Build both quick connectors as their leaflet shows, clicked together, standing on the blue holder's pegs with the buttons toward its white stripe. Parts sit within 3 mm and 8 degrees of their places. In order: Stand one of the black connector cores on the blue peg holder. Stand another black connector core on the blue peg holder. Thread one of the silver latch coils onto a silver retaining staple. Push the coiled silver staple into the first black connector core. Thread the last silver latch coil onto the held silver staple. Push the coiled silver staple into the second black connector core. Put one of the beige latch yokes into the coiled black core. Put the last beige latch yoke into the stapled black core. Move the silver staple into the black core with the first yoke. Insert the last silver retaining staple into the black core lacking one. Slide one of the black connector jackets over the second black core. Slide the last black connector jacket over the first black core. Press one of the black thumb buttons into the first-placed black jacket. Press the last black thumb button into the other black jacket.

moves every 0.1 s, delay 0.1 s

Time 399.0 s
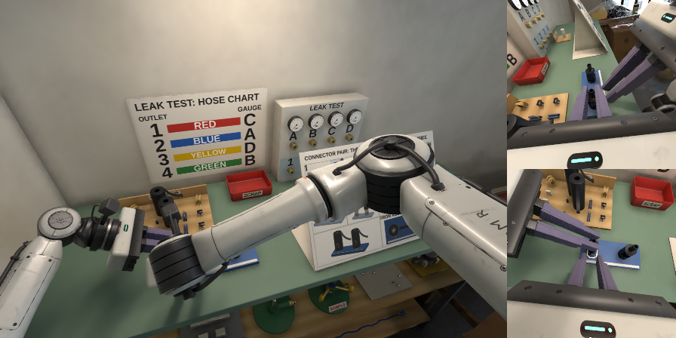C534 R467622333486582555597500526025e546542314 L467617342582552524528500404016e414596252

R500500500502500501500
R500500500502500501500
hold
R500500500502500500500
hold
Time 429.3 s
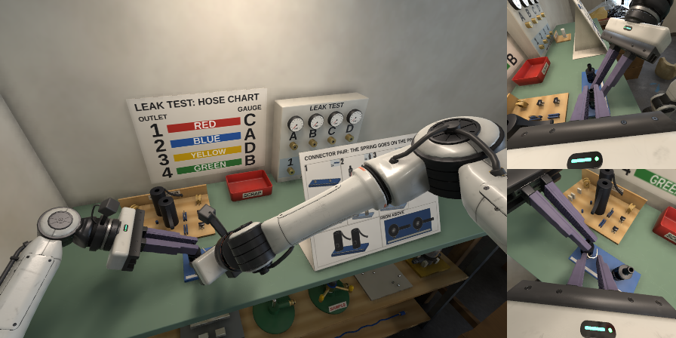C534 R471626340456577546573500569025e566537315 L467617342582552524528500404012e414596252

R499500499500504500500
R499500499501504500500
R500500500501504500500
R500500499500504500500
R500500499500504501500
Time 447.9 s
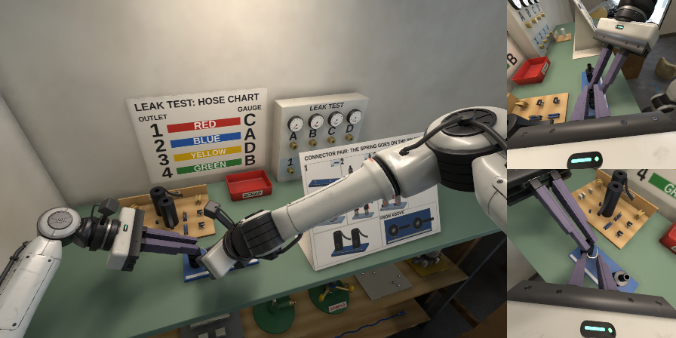C534 R471626341450577538560500580025e569534315 L466617342582552524528500404012e414596252

R500500499500503500500
R500500499499502500500
R500500500499502500500
R500500500500503500500
R500500500501503500500
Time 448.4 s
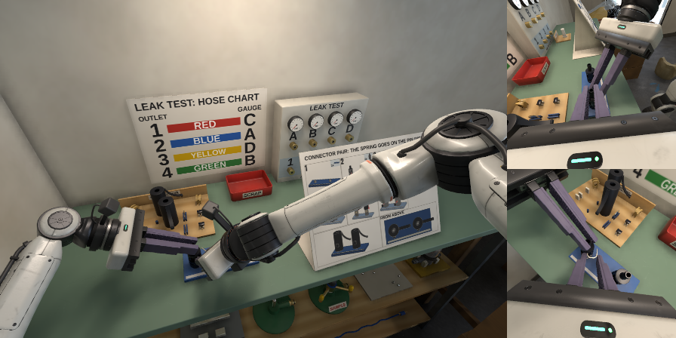C534 R471626341451578540564500577025e568535315 L467617342582552524528500404012e414596252

R499500499500503500500
R499500499500503500500
R500500499500503500500
R500500499500503500500
R500500499500503500500
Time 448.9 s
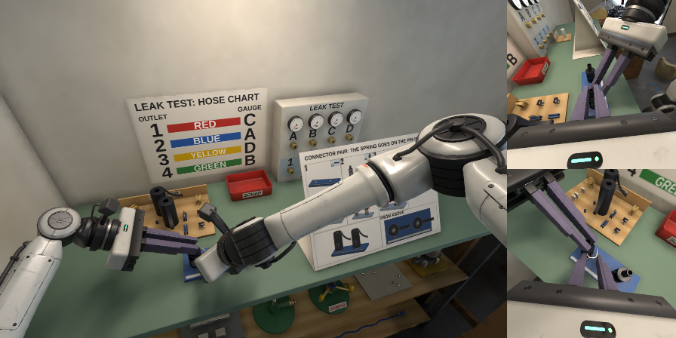C534 R471626340454578543568500573025e567536315 L467617342582552524528500404012e414596252

R500501499500503500500
R500500499500503500500
R500500500500503500500
R500500500500503500500
hold
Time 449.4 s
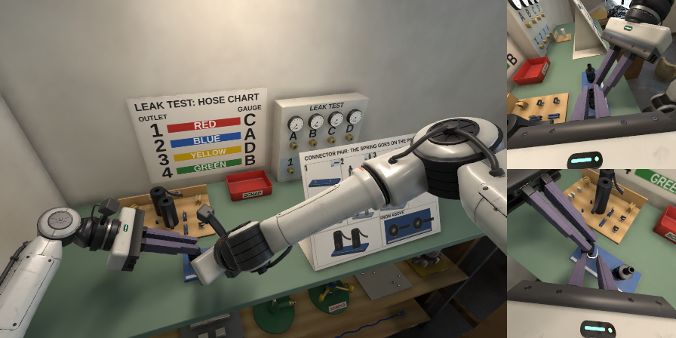C534 R471626340457578546573500569025e566537315 L467617342582552524528500404012e414596252

hold
hold
hold
R500500500500499500500
R501500500
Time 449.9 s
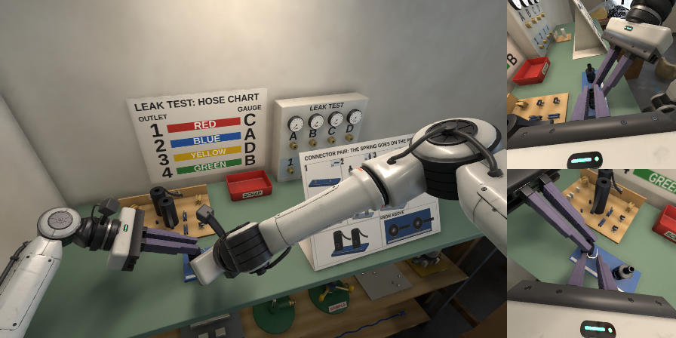C534 R471626340457578546573500568025e565538315 L467617342582552524528500404012e414596252

R501500500
R500500499500499500500
hold
hold
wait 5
R500500501500499500500
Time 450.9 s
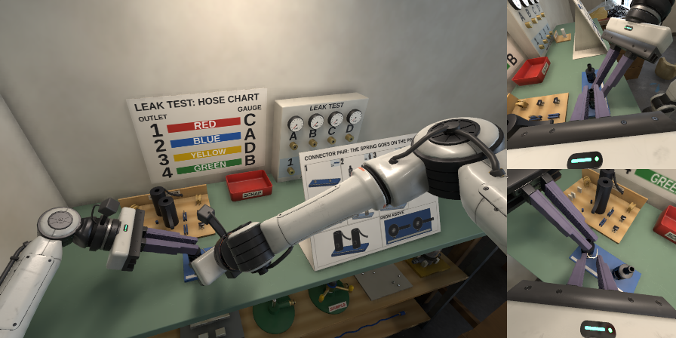C534 R471626340456578545572500569025e566537315 L467617342582552524528500404012e414596252

R500500501500498500500
R501500501500497500500
R501500500500497500500
R500500500500497500500
R500500500500497500500
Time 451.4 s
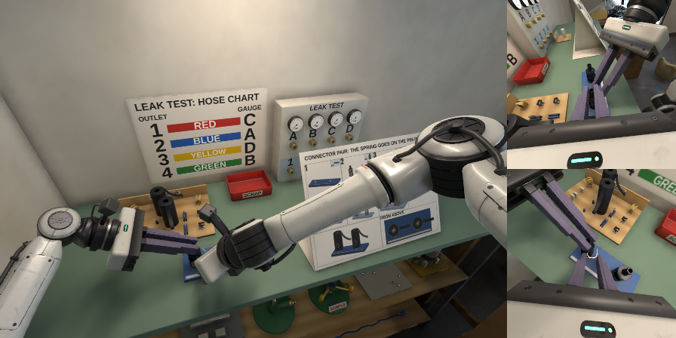C534 R471626340454577543568500573025e567537315 L467617342582552524528500404012e414596252

R501500501500497500500
R501500501500497500500
hold
R500500500500498500500
R500500500500497500500
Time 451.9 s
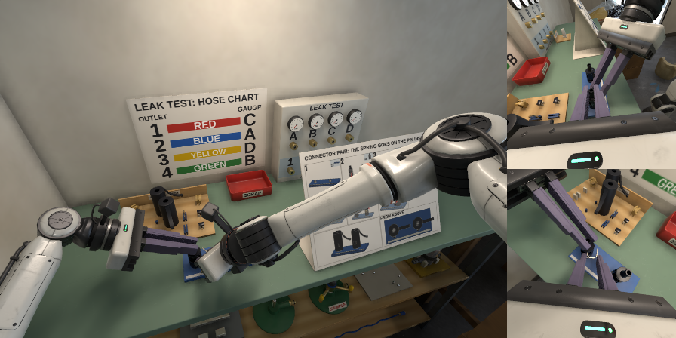C534 R471626340452577541565500576025e568536315 L467617342582552524528500404012e414596252

R500500501500497500500
R500500501500497500500
R500500501500497500500
hold
hold
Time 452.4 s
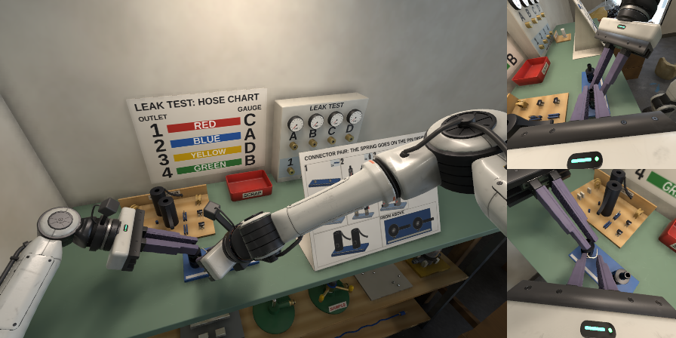C534 R471626341450577539561500579025e569535315 L467617342582552524528500404012e414596252

hold
hold
hold
hold
hold
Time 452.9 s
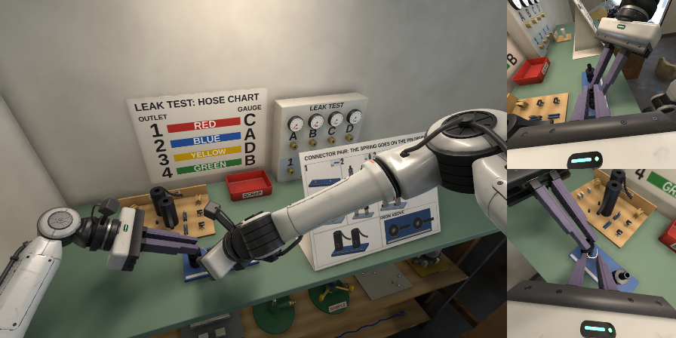C534 R471626341450577539561500579025e569535315 L467617342582552524528500404012e414596252

hold
hold
hold
R499500501
hold
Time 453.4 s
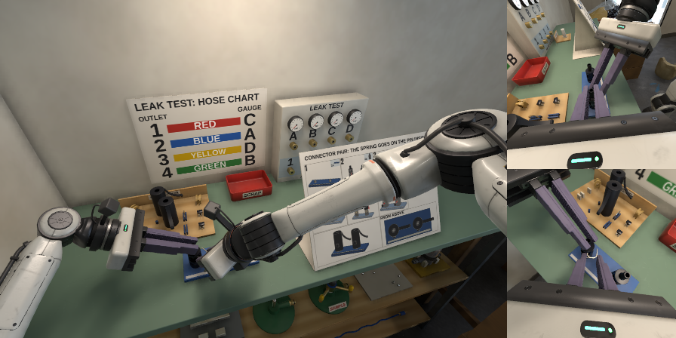C534 R471626341450577539561500579025e569535315 L467617342582552524528500404012e414596252

hold
hold
hold
hold
hold
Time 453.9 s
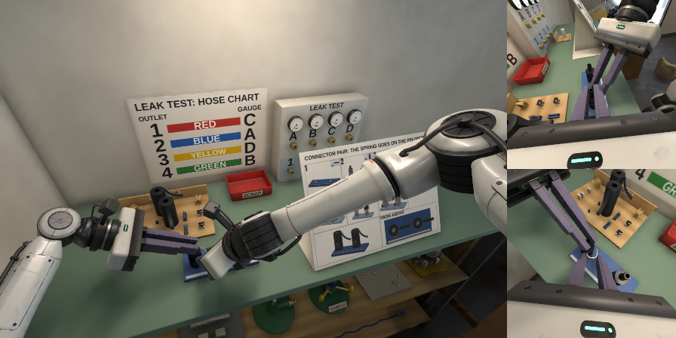C534 R471626341450577539561500579025e569535315 L467617342582552524528500404012e414596252

hold
hold
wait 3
R500500501
R499500501
hold
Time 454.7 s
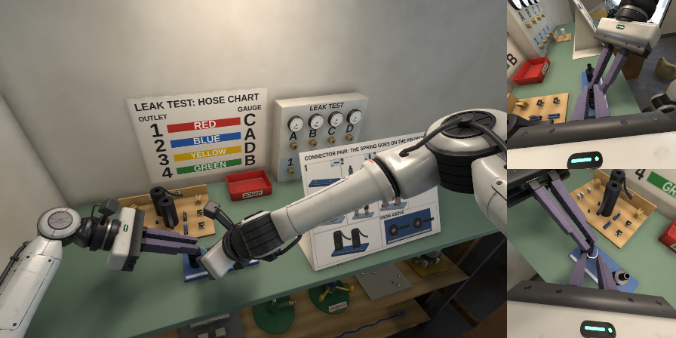C534 R471626341450577539561500579025e569535315 L467617342582552524528500404012e414596252

hold
hold
hold
hold
hold
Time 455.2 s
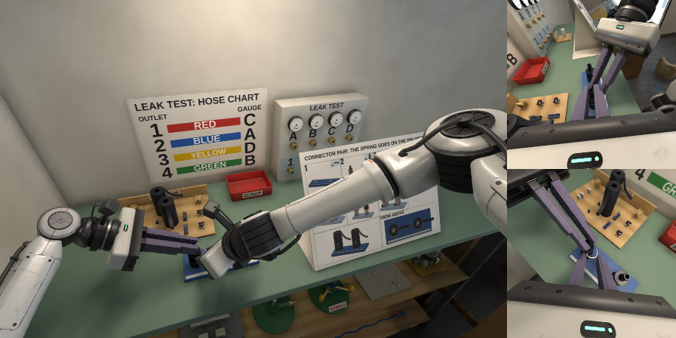C534 R471626341450577539561500579025e569535315 L467617342582552524528500404012e414596252

hold
hold
hold
hold
hold
hold
R500500501
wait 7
L500500500500500500514
L500500500500500500506
hold
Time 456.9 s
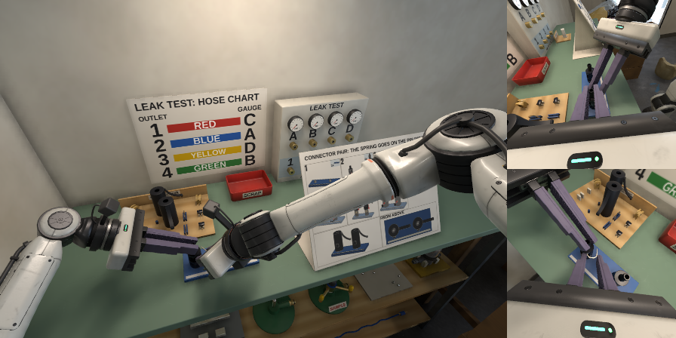C534 R471626341450578539561500579025e569535315 L467617342582552524528500404012e414596252

hold
hold
hold
hold
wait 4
R500500499
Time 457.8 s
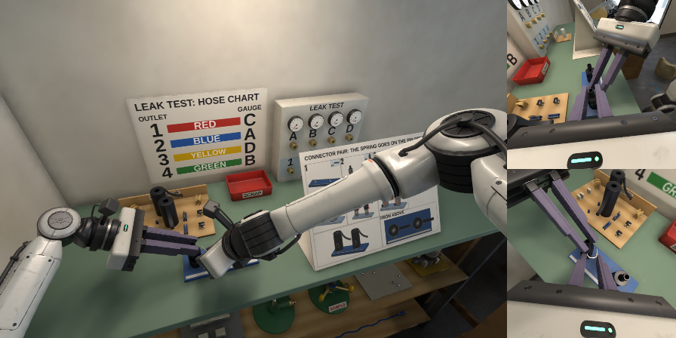C534 R471626342450577539561500579025e569535315 L467617342582552524528500404018e414596252

hold
hold
R501500499
hold
hold
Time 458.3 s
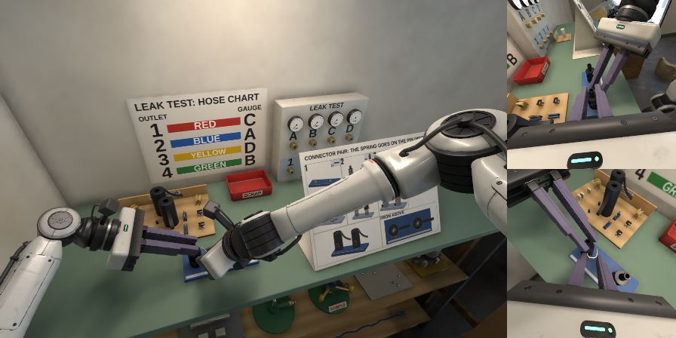C534 R471626341450577539561500579025e569535315 L467617342582552524528500404018e414596252

R500501499
hold
R500500500
hold
hold
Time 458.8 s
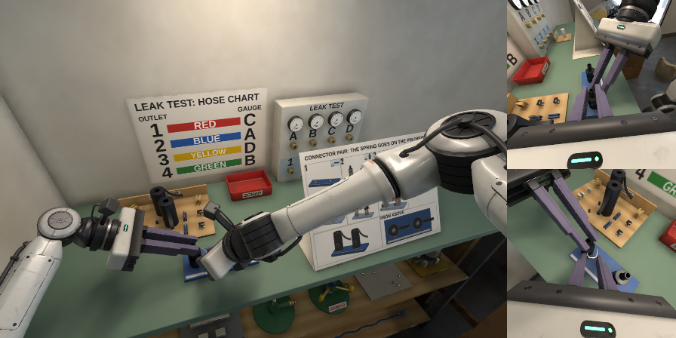C534 R471626341450577539561500579025e569535315 L467617342582552524528500404018e414596252

hold
hold
hold
L500500500500500500493
hold
hold
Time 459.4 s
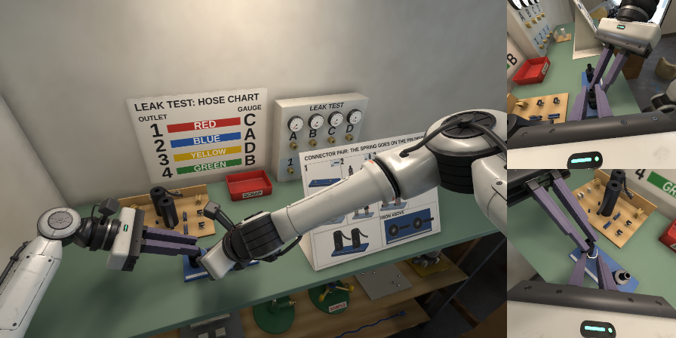C534 R471626341450577539561500579025e569535315 L467617342582552524528500404016e414596252

L500500500500500500496
hold
L500500500500500500496
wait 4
R500500501
hold
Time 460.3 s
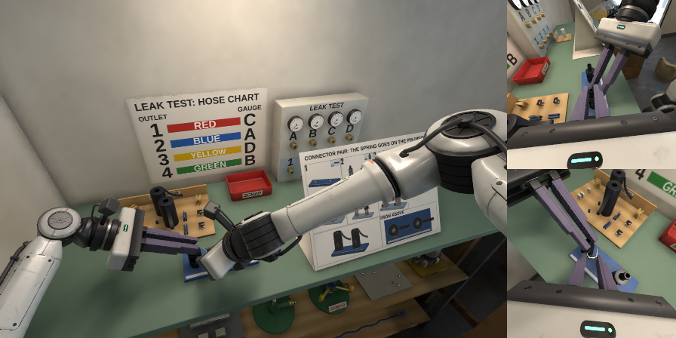C534 R471626341450577539561500579025e569535315 L467617342582552524528500404012e414596252

hold
R499500500
hold
hold
hold
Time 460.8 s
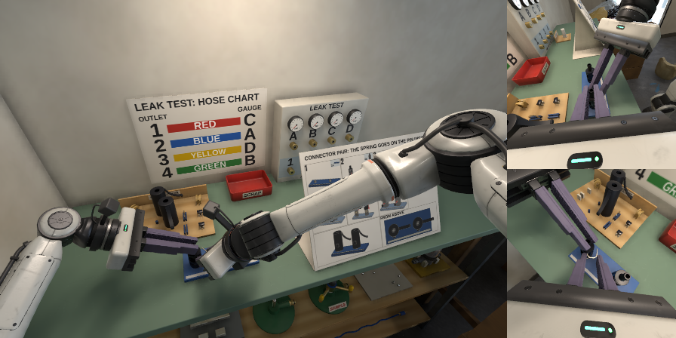C534 R471626341450577539561500579025e569535315 L467617342582552524528500404012e414596252

hold
hold
hold
hold
R500500501
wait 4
